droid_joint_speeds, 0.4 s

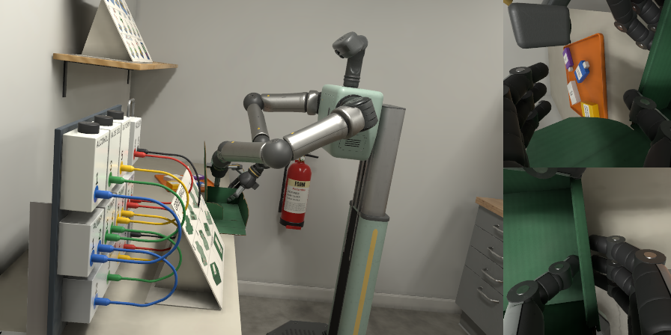R joints 85 20 -126 119 -67 -56 -81, 475 -129 882, 58 -6 -81, 0 -100 7, 6, tips 0 -14 145, 23 9 145, 0 9 145, -23 10 146. L joints 62 26 -84 87 -30 11 53, 544 -139 982, 3 -88 -48, -2 48 -88, 83, tips 0 49 146, 23 -48 149, 0 -52 150, -23 -48 149. Torso joints 827. Base. Camera 579 1816 1451, -9 -97 -21, -99 6 13

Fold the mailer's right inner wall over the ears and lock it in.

[0.07, 0.08, -0.04, -0.06, 0.35, 0.06, -0.43, 1.00, 0.000, -0.003, 0.000, 0.000, 0.000, 0.000, 0.000, 0.002, -0.001, 0.000, 0.003, -0.001, 0.09, 0.52, 0.01, 0.34, -0.06, 0.14, -0.26, 0.19, 0.000, -0.021, 0.007, 0.000, -0.006, -0.002, 0.000, -0.005, -0.001, 0.000, -0.006, -0.002, 0.001, 0.000, 0.000, 0.000]
